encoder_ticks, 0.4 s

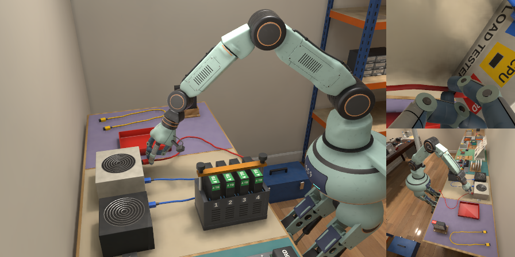R joints 13 38 91 24 18 -35, 625 -122 56, 45 0 -89, 89 2 45, 18, tips 0 28 103, 6 1 147, -16 4 149. Torso joints 239. Base. Camera 688 898 757, -18 -85 -49, -98 22 -2
2192,2478,3079,2325,2251,1655,18,0,28,103,6,1,147,-16,4,149,239,0,0,2048

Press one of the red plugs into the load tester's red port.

2191,2483,3070,2320,2250,1660,32,0,28,103,4,20,148,-11,21,149,239,0,0,2048
